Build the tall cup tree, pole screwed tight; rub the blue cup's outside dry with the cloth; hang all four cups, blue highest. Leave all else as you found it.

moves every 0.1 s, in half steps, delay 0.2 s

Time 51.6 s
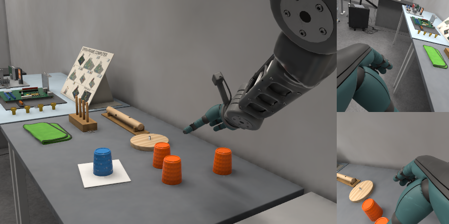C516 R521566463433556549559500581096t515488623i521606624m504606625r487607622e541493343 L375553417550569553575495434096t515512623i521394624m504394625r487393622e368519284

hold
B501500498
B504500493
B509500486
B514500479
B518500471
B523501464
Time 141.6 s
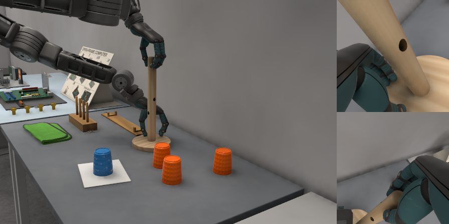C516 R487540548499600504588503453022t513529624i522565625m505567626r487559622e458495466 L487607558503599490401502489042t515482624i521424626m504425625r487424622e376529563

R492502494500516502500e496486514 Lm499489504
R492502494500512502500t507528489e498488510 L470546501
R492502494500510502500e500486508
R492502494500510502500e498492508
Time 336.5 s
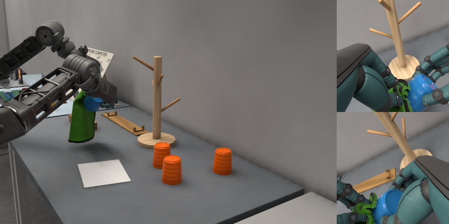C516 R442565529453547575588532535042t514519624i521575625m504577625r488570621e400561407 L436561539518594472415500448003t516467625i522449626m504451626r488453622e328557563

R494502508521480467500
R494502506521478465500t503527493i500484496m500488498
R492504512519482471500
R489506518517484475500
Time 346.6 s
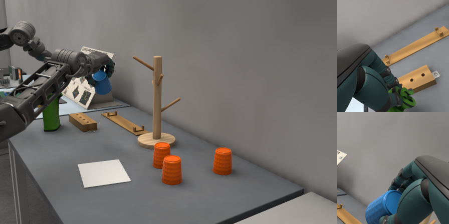C516 R443549535510576565541438567043t515517625i521574626m503576626r487567622e398562411 L389570585502600498423500436003t515467625i522449626m504450627r488453622e277536579

R501460516483522467500e515504543 L484592445
R503460516483520467500e537500537 L502590438
R503458516483520467500e549496540 L518584435
R507458518481520467500e563490544 L534576435
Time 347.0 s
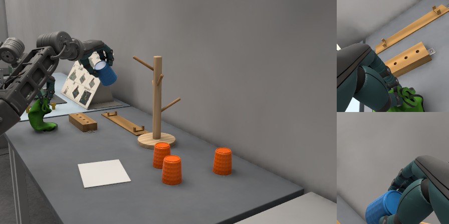C516 R445541538536578552537437568043t515517625i521574626m503576626r487567622e398563421 L383588577500600500424500435003t515467625i522449626m504450627r488453622e273540569

R511454520481522467500e574484551 L544568437
R517450525483520467500t501523495e582476559 L548554442
R521446525483520469500t501525494i500486497m501490498e588466563 L546544448
R521452523485518473500e580462557 L535528457
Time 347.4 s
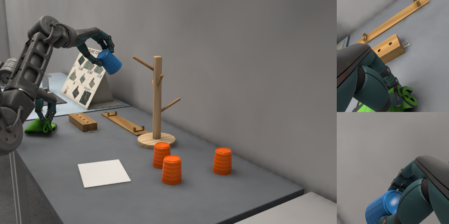C516 R447532541560572535533438571043t515517625i521574626m503576626r487567622e412560431 L389603564500600500424500435003t515467625i522449626m504450627r488453622e281551559

R517460519489514480500t501522495i499488497m501491498e554470548 L527516469
R510478510492508488500t501521496 L515506484
Ri499489498
L498500500
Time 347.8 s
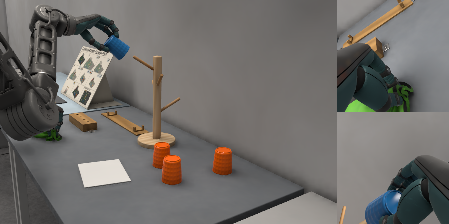C516 R452522544575563521531439573042t515517625i522573626m504576626r487567622e424555441 L397608556500600500424500435003t515467625i522449626m504450627r488453622e287556554

R500500500
Lt506454476
L500500500t504464484i497518491m500506495r499492501
Lt501495498i499490501m499482500r498477503
Lt500526501i500469502m500465501r498461501
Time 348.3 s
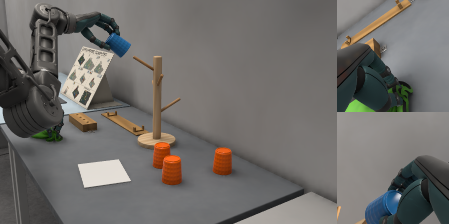C516 R452522545576562520530439573043t515517625i522574626m504576626r487567622e424555442 L397608556500600500424500435003t515467625i522449626m504450627r488453622e287556554

Lt500535500i499460499m501465499r500464498
Lt500534499i499467497m501476498r502477497
Lt500514498i499486497m501488498
Lt500503499i500498499
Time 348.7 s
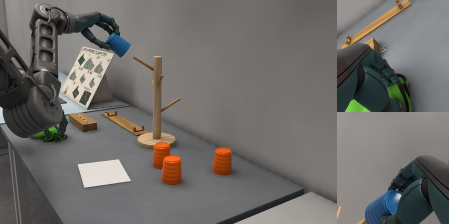C516 R452522545576562520530439573043t515517625i522574626m504576626r487567622e424555442 L397608556500600500424500435062t515492626i522414627m504415627r486413623e287556554

Lt500499500m500498500
Lt500499500
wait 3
L500490498
L502478496
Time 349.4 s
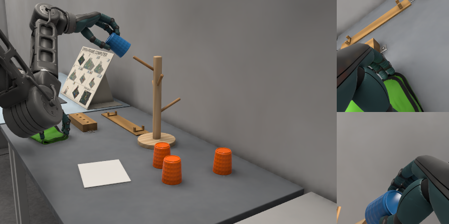C516 R452522545576562520530439573043t515517625i522574626m504576626r487567622e424555441 L397608556500600500424500435076t515499624i521408625m504408626r488408622e287556554

L504462494
L506450494500502498500
L512436498500508496500
L520426505502514492500
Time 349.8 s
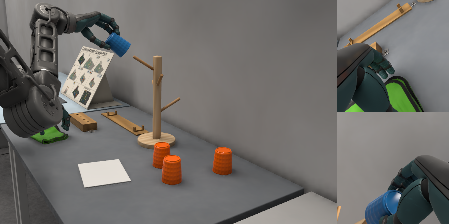C516 R452522545576562520530439573043t515517625i522574626m504576626r487567622e424555441 L397601555500600500424500435076t515499624i521408625m504408626r488408622e288556554

L532418511504520488500e513490540
L537416515507526484500e514484551
L541416519507530482500e514480557
L543416520505532480500
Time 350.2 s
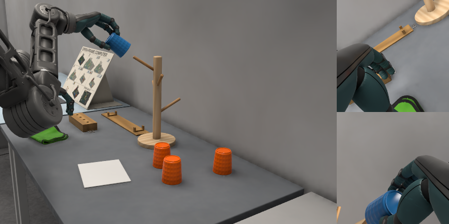C516 R452522544576562520530439573043t515517625i522574626m504576626r487567622e424554441 L403585556508600502416508446076t515499624i521408625m504408626r488408622e290554561

L543416520505530480500
L541418519505530480500
L541418519507530480500
L541418521507530480500
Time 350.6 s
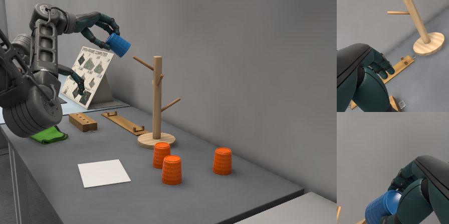C516 R452522545576562520530439573043t515517625i522574626m504576626r487567622e424554441 L412568560522597503409522466076t515499624i521408625m504408626r488408622e294550572

L543416522505530480500
L543416522505532482500
L543416522505532482500
L541418521507530480500
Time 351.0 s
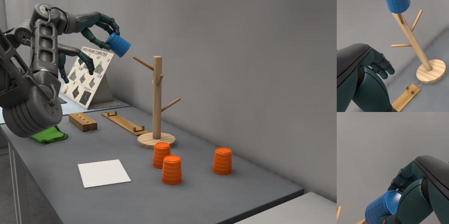C516 R452522545576562520530439573043t515517625i522574626m504576626r487567622e424554441 L422551565535594501407535487076t515499624i521408625m504408626r488408622e298543583

L535430519505526482500
L528444515502520486500
L518468509502512492500
L508488502
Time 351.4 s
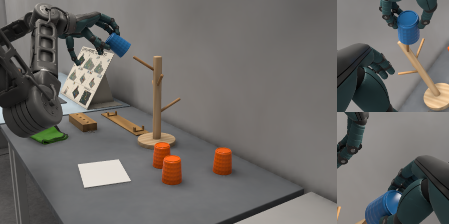C516 R452522545576562520530439573043t515517625i522574626m504576626r487567622e424554441 L429536568546589496411546506076t515499624i521408625m504408626r488408622e303536592

Rt502521496m500491498r501498499
R500500500
hold
hold
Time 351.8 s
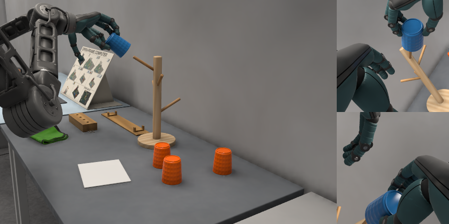C516 R452522545576562520530439573042t516517625i522574626m503576626r488566621e424554441 L430535569547588496412547508076t515499624i521408625m504408626r488408622e304535593

R510510502
R518518507
R530530509
R536534511500502498500
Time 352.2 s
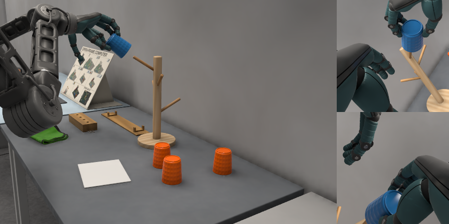C516 R454524545576562520531439573042t516517625i522574626m503576626r488566621e424554441 L430535569547588496412547508076t515499624i521408625m504408626r488408622e304535593

R538538511498502498500
R534536511
R530532509
R526530507t500521496
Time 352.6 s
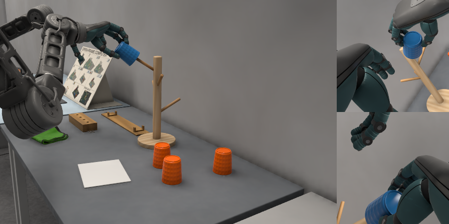C516 R461531547577562519531440574042t516517625i522574626m503576626r488566621e425554438 L430535569547588496412547508076t515499624i521408625m504408626r488408622e304535593

R522528507
R520526505
R516520503
R512514502
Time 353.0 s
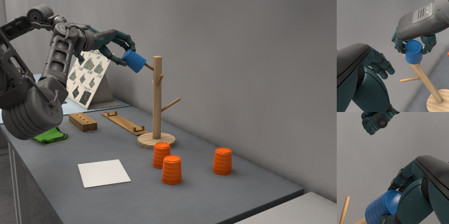C516 R466536549576562519531440574042t516517625i522574626m503576626r488566621e426554437 L430535569547588496412547508076t515499624i521408625m504408626r488408622e304535593

R506508502
R502504500
hold
hold
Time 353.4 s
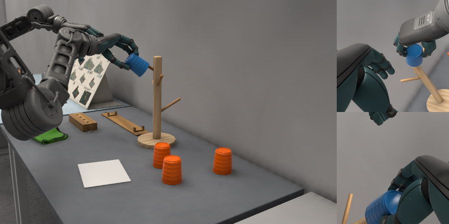C516 R468539549576562519531440574042t516517625i522574626m503576626r488566621e426554436 L430535569547588496412547508076t515499624i521408625m504408626r488408622e304535593

Rt499516497i499491498m500494498
Rt500505499i500497499m500498499r500499500
Rt500499500i500501500m500501500r500501500
Rt500497500i500503500m500503500r500504500
Rt500496500i500505500m500505500r500506500
Rt500485499i500517499m501516499r500518501
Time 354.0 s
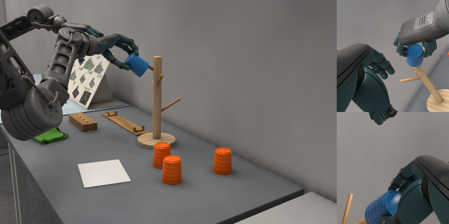C516 R468538549576562519531440574046t516515625i522575626m503577626r488567621e426554436 L430535569547588496412547508076t515499624i521408625m504408626r488408622e304535593

Rt500483500i499519500m501517500r500525500
Rt499488500r500521500
Ri499505500m500505500
hold
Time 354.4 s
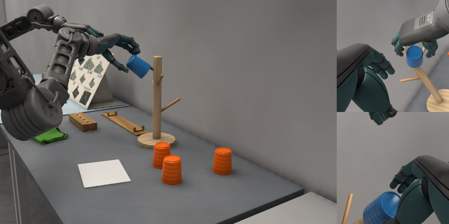C516 R468538549576562519531440574078t516500625i521593626m504593626r488589622e426554436 L430535569547588496412547508076t515499624i521408625m504408626r488408622e304535593

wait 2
R498498500
R490492498
R478482495
R462470493e498500508
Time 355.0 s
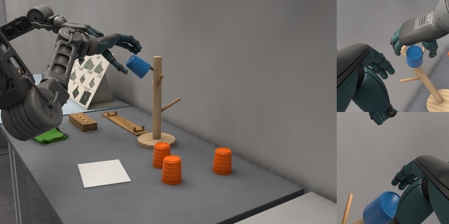C516 R467538549577562519531440574083t515498625i521595625m504596626r488595622e425554436 L430535569547588496412547508076t515499624i521408625m504408626r488408622e304535593

R450456488500502502500
R447448478504504504500
R449450466508506510500
R478480451511512518500
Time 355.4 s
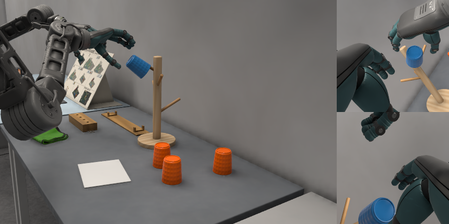C516 R459531547576562518532440573083t515498625i521595625m504596626r488595622e424555439 L430535569547588496412547508076t515499624i521408625m504408626r488408622e304535593

R508512442515516525500
R530538439517520527500e476516453
R534542439519520527500e476512449
R536544441519520527500e474512449
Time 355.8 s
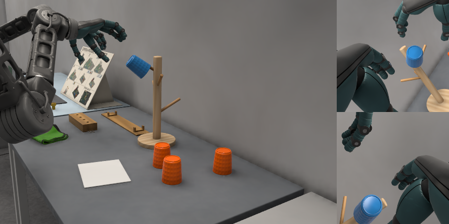C516 R456529537569570518546439564083t515498625i521595625m504596626r488595622e418558433 L430535569547588496412547508076t515499624i521408625m504408626r488408622e304535593

R536544441519520529500e470510449
R536544439519520529500e470508451
R536544439519518527500e470506451
R536546439519518527500e470506453 L500500500
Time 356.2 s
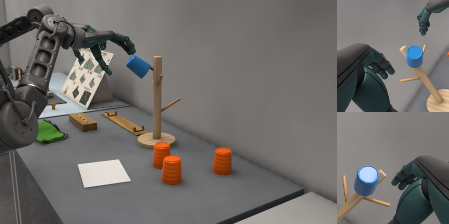C516 R463539525556580520566442548083t515498625i521595625m504596626r488595622e412560423 L430535569547588496412547508076t515499624i521408625m504408626r488408622e304535593

R536544439519520527500e469504457
R536544441519520529500
R536548443519520529500
R538552445519518527500
